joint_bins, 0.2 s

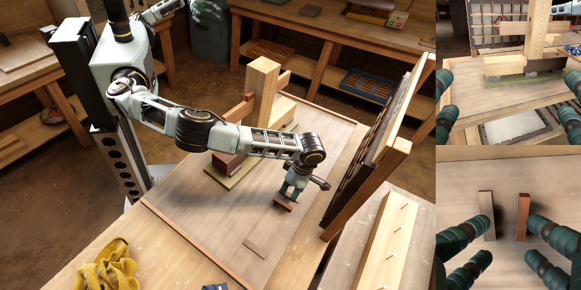R joints 103 50 -124 50 -66 75 -47, 568 -473 102, 3 2 -100, -73 -68 -4, 30, tips 18 -23 131, 19 23 131, -19 23 131, -19 -23 131. L joints 136 115 -115 101 -26 82 -156, 378 386 350, 40 -91 -13, -91 -41 3, 95, tips 19 56 131, 19 -55 131, -19 -55 131, -19 55 131. Torso joints 667. Base. Camera 272 -861 807, 8 66 -75, 99 -12 0

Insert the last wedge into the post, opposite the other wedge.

126 129 127 129 127 127 131 68 128 128 128 128 128 128 128 128 128 128 128 128 128 128 128 128 128 128 128 218 128 128 128 128 128 128 128 128 128 128 128 128 128 128 128 128
